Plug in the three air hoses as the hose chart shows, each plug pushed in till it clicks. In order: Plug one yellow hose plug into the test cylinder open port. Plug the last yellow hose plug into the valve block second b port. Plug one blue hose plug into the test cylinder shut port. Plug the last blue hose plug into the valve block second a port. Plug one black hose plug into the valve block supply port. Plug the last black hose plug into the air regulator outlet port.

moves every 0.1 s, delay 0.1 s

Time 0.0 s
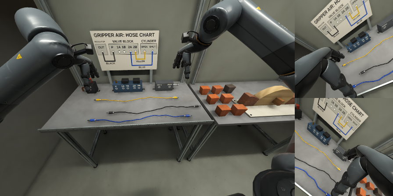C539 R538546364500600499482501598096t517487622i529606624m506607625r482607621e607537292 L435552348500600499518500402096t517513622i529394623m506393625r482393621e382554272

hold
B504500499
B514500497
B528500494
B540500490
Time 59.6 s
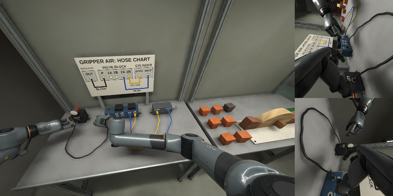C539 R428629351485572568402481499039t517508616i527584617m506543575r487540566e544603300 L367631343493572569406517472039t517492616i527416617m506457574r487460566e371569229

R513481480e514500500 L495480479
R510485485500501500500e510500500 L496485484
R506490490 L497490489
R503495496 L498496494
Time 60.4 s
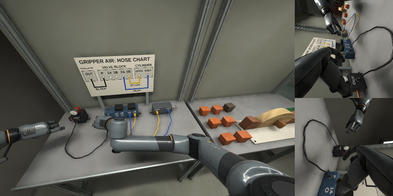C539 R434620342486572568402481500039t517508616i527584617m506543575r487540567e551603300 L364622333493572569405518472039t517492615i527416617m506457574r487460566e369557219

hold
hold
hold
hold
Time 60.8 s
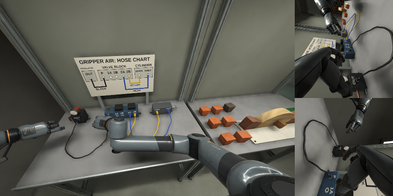C539 R434620342486572568402481500039t517508616i527584617m506543575r487540567e551603300 L364622333493572569405518472039t517492615i527416617m506457574r487460566e369557219

hold
hold
hold
hold
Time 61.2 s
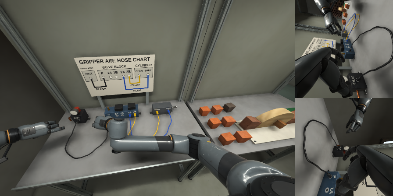C539 R434620342486572568402481500039t517508616i527584617m506543575r487540567e551603300 L364622333493572569405518472039t517492615i527416617m506457574r487460566e369557219

done
